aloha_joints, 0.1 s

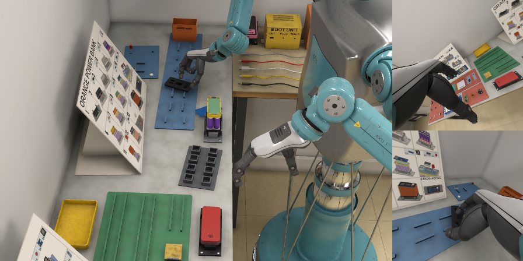R joints 70 63 -105 124 11 -80 153, 449 -312 887, 41 22 -88, 50 -87 1, 28, tips 15 17 124, 15 76 125, 6 43 74. L joints 11 83 27 124 82 -89 31, 393 409 1179, 0 0 -100, -100 0 0, 96, tips 15 12 123, 21 -106 124, 4 -106 125. Torso joints 351. Base. Camera 664 1145 1997, -12 -73 -67, -99 16 1
[0.186, 1.443, 0.469, 2.167, 1.430, -1.558, 0.534, 1.00, 0.015, 0.012, 0.123, 0.021, -0.106, 0.124, 0.004, -0.106, 0.125, 1.225, 1.103, -1.838, 2.169, 0.193, -1.390, 2.671, 0.29, 0.015, 0.017, 0.124, 0.015, 0.076, 0.125, 0.006, 0.043, 0.074, 0.351, 0.000, 0.000, 0.000]

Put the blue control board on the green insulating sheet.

[0.187, 1.444, 0.470, 2.167, 1.431, -1.558, 0.534, 1.00, 0.015, 0.012, 0.123, 0.021, -0.106, 0.124, 0.004, -0.106, 0.125, 1.050, 1.001, -1.813, 2.279, 0.019, -1.650, 2.907, 0.29, 0.015, 0.017, 0.124, 0.015, 0.076, 0.125, 0.007, 0.044, 0.074, 0.350, 0.000, 0.000, 0.000]
